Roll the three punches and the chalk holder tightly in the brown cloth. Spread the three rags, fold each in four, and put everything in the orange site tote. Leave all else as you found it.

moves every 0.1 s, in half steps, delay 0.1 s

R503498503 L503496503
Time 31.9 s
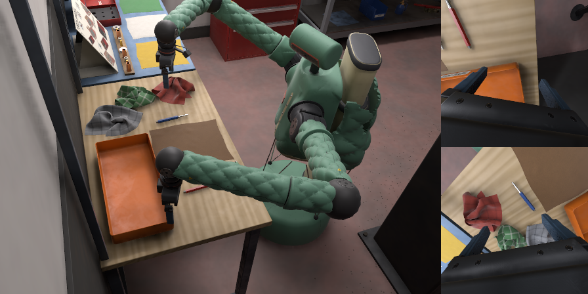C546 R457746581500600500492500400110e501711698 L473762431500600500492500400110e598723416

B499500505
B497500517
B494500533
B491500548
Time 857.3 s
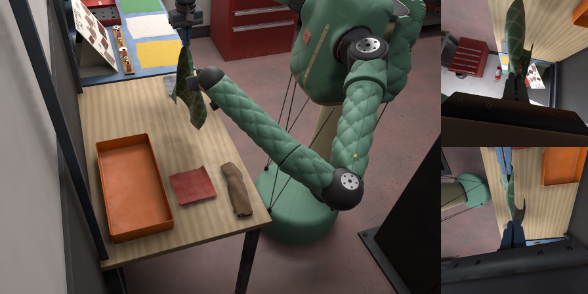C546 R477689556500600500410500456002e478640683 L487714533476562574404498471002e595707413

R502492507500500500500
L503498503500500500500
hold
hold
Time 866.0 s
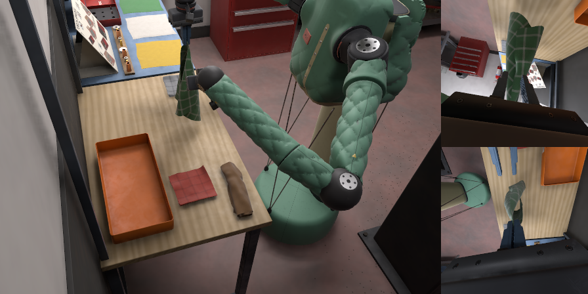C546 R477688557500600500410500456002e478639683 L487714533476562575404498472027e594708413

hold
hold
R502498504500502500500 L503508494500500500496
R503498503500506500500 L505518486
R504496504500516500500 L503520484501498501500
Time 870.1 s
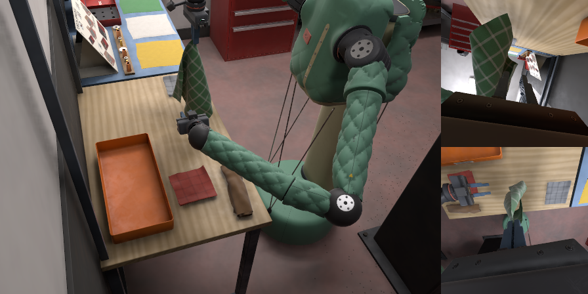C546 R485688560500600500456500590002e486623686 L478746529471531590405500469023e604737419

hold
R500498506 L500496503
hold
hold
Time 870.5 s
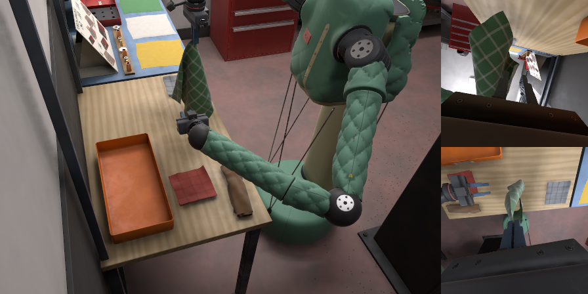C546 R485688560500600500456500590002e486623686 L477746529471531590405500469023e604737419

hold
hold
hold
hold
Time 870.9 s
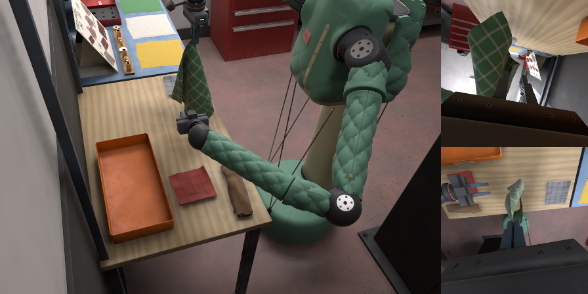C546 R485688560500600500456500590002e486623686 L477746529471531590405500469023e604737419

hold
hold
hold
hold
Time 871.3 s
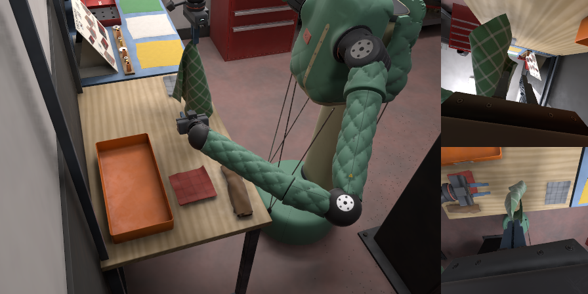C546 R485688560500600500456500590002e486623686 L477746529471531590405500469023e604737419

hold
hold
hold
hold
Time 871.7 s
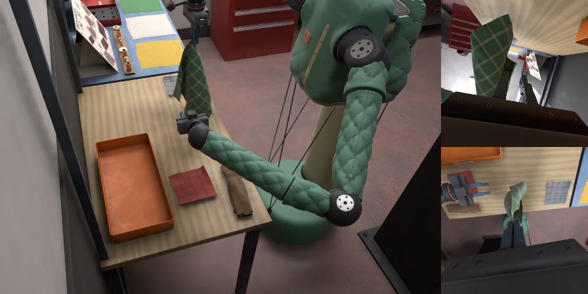C546 R485688560500600500456500590002e486623686 L477746529471531590405500469023e604737419

hold
hold
hold
hold
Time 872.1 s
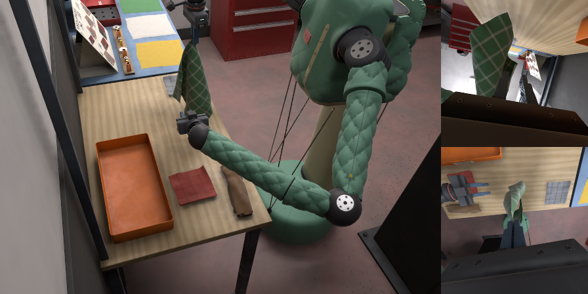C546 R485688560500600500456500590002e486623686 L477746529471531590405500469023e604737419

hold
hold
hold
hold
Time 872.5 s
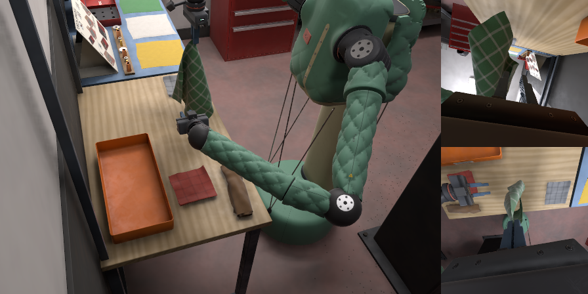C546 R485688560500600500456500590002e486623686 L477746529471531590405500469023e604737419

hold
hold
hold
hold
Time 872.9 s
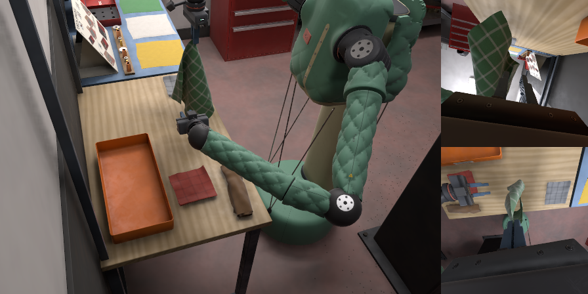C546 R485688560500600500456500590002e486623686 L477746529471531590405500469023e604737419

hold
hold
hold
hold
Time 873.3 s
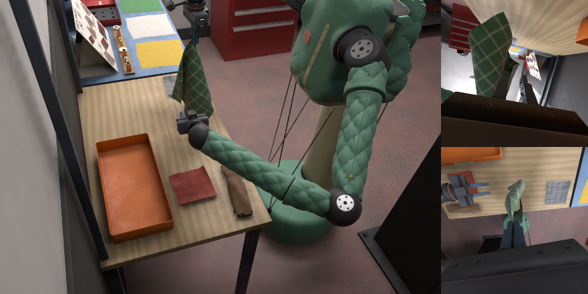C546 R485688560500600500456500590002e486623686 L477746529471531590405500469023e604737419

hold
hold
hold
hold
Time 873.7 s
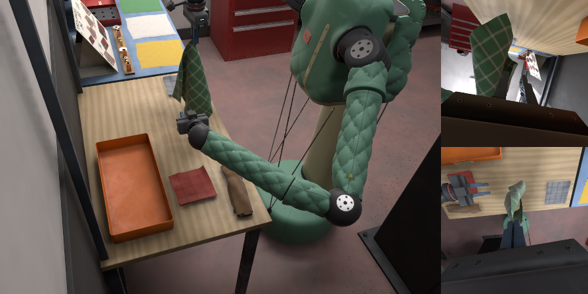C546 R485688560500600500456500590002e486623686 L477746529471531590405500469023e604737419

hold
hold
hold
hold
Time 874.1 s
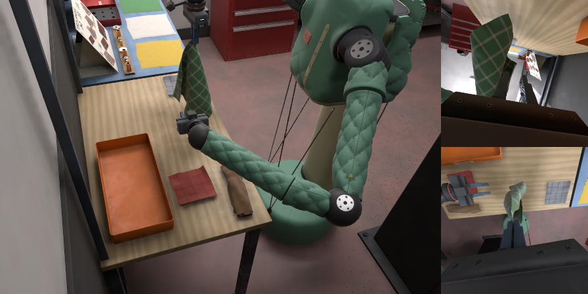C546 R485688560500600500456500590002e486623686 L477746529471531590405500469023e604737419

hold
L500498506
L498500511e483504507
L494502524e475506510
L491502534
L488504543
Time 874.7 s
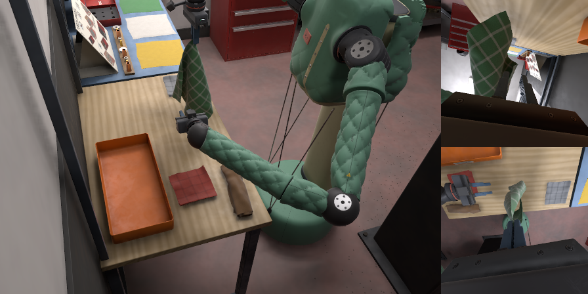C546 R485688560500600500456500590002e486623686 L476747532471531591405500469023e603737420

L487506547
L486506549
L487506547e460512521
L487508545
